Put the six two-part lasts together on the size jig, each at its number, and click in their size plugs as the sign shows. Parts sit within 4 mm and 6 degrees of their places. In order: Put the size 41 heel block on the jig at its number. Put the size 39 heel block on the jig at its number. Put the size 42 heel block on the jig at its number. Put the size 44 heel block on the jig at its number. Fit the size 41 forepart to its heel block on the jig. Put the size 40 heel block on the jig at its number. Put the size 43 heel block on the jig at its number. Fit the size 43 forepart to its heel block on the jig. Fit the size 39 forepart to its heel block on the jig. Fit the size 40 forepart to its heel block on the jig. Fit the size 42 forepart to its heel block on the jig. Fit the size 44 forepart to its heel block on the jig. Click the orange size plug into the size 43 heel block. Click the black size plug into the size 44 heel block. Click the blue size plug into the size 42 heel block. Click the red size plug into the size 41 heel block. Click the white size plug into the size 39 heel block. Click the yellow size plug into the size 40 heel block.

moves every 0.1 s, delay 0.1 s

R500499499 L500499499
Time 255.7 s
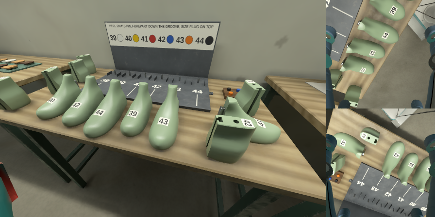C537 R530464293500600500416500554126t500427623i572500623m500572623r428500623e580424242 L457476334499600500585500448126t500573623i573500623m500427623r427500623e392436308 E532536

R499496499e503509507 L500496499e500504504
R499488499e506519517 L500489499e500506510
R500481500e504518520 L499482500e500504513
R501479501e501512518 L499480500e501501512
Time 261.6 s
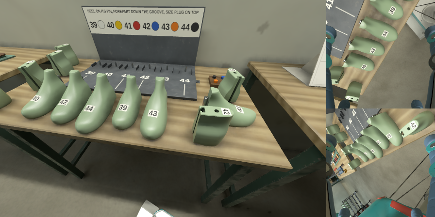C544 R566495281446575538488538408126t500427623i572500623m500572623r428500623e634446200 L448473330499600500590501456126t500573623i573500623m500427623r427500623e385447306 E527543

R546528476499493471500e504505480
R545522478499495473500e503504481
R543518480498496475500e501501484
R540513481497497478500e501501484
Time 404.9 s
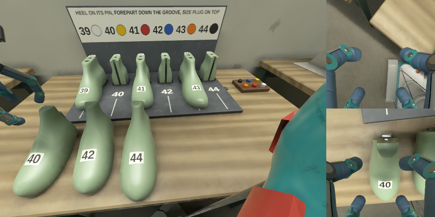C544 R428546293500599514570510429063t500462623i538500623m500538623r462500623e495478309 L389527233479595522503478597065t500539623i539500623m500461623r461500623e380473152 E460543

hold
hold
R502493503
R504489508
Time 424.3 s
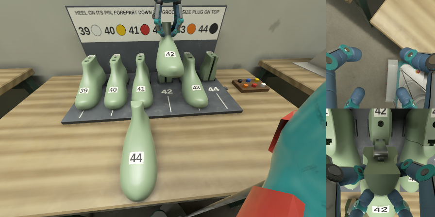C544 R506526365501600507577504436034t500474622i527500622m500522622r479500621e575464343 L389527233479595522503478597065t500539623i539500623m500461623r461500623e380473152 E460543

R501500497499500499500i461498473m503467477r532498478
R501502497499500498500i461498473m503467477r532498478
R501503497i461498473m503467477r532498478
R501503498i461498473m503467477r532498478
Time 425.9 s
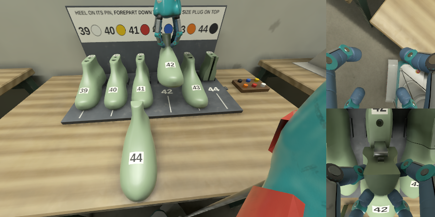C544 R506535365503600507577502436034t500474622i527500622m500522622r479500621e574468344 L389527233479595522503478597065t500539623i539500623m500461623r461500623e380473152 E460543

Ri461497473m503468477r531497478
Ri461497473m503468477r531497478
Ri461497473m503468478r531497479
Ri461497473m503468478r531497479
R501500499i461497473m504468478r531497479e499498500
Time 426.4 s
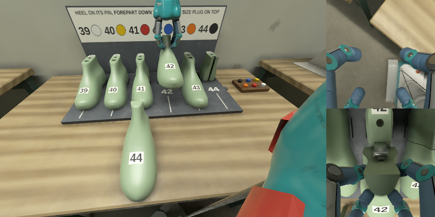C544 R506535365503600507577502436034t500474622i527500622m500522622r479500621e573468344 L389527233479595522503478597065t500539623i539500623m500461623r461500623e380473152 E460543

R501508499i461497473m504468478r531497479e499500500
R501515500i461497473m504468478r531497479
R500519500i461497473m504468478r531497479
R501520499i461497473m504468478r531497479
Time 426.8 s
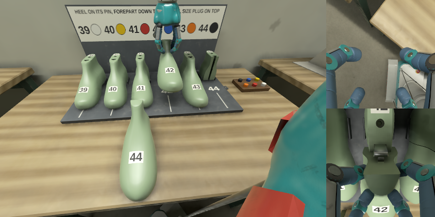C544 R506543365503600506577502436034t500474622i527500622m500522622r479500621e572469344 L389526233479595522503478597065t500539623i539500623m500461623r461500623e380472152 E460543

R500521499t500526486i461497473m504468478r531497479
R501521499i461497473m504468478r531497479
R500520499i461497473m504468478r531497479
R501517499i461497473m504468478r531497479
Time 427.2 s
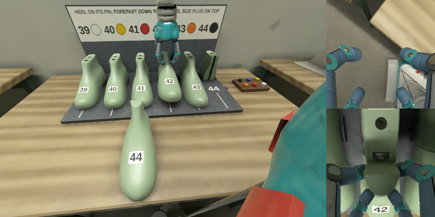C544 R506552365503600506577502436034t500474622i527500622m500522622r479500621e571475344 L389526233479595522503478597065t500539623i539500623m500461623r461500623e380472152 E460543

R501512499i461497473m504468478r531497479
R500506499i461497473m504468478r531497479
R500501499i461497473m504468478r531497479
Ri461497473m504468478r531497479
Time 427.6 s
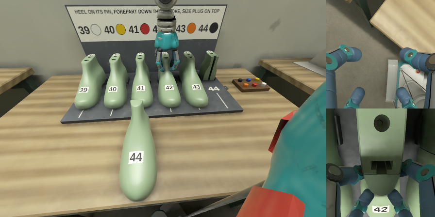C544 R506556365503600507577502436034t500474622i527500622m500522622r479500621e570477345 L389526233479595522503478597065t500539623i539500623m500461623r461500623e380473152 E460543

Ri461497473m504468478r531497479
Ri461497473m504468478r531497480
R501499499500501500500t500514494i477498489m502482491r517498491
Rt500499500i499500500m500499500r501500500
Rt500499500i501500500m500502500r498500500
Rt500498500i502500500m500503500r497500500
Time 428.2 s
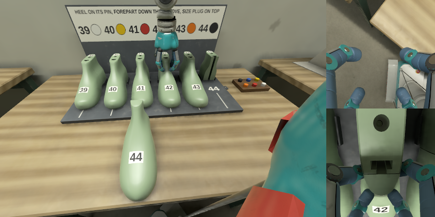C544 R506556365503600507577502436037t500472622i529500623m500522622r478500622e570477345 L389526233479595522503478597065t500539623i539500623m500461623r461500623e380473152 E460543

Rt500498500i503500500m500505500r496500500
Rt500492500i507500500m500511501r488500501
Rt500489501i509500500m500512501r487500501
Rt500490501i506500500m500510501r489500501
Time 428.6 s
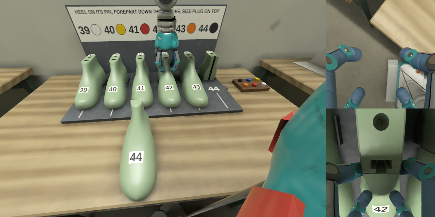C544 R506556365503600507577502436049t500467622i534500623m500529622r472500622e570477344 L389526233479595522503478597065t500539623i539500623m500461623r461500623e380473152 E460543

Rt500497501
hold
R500492499t500502500m500502500
R499481498r499500500
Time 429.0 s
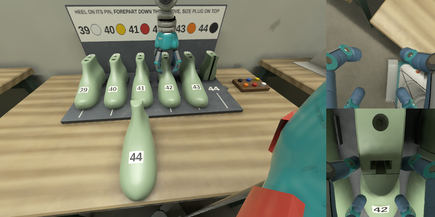C544 R506556365503600506577502436062t500461623i538500623m500537623r464500623e570476344 L389526233479595522503478597065t500539623i539500623m500461623r461500623e380473152 E460543

R497471490
R494466476501500500500
R489468464m500501500r499500500
R486478455502500501500
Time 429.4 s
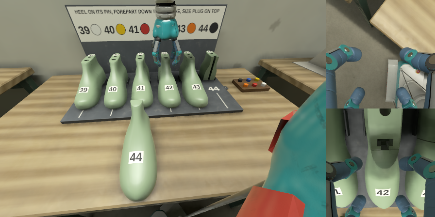C544 R503542355502600508577503436062t500462623i538500623m500538623r463500623e571470344 L389526233479595522503478597065t500539623i539500623m500461623r461500623e380473152 E460543

R485487451502501501500
R484491449
R484493449501501500500
R484493450502501501500e472499501
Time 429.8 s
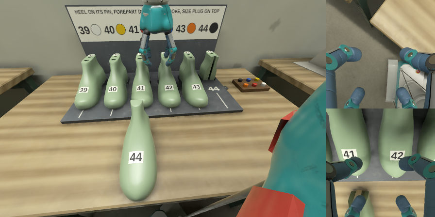C544 R497539336501599510576506435063t500462623i538500623m500538623r462500623e564470345 L389526233479595522503478597065t500539623i539500623m500461623r461500623e380473152 E460543

R484494449
R484497449501500501500
R485505452502501501500
R486516457
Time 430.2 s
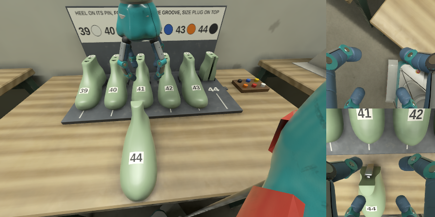C544 R489538314499599513575509435063t500462623i538500623m500538623r462500623e547473344 L389527233479595522503478597065t500539623i539500623m500461623r461500623e380473152 E460543

R490523468
R496526484500500500500
R499519495
R500508498
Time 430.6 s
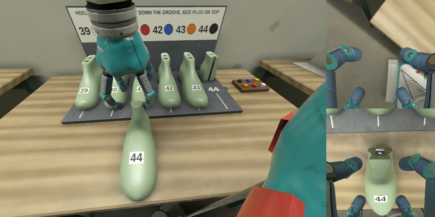C544 R485548303500599514575510434063t500462623i538500623m500538623r462500623e539481342 L389527233479595522503478597065t500539623i539500623m500461623r461500623e380473152 E460543

hold
hold
hold
R501505499
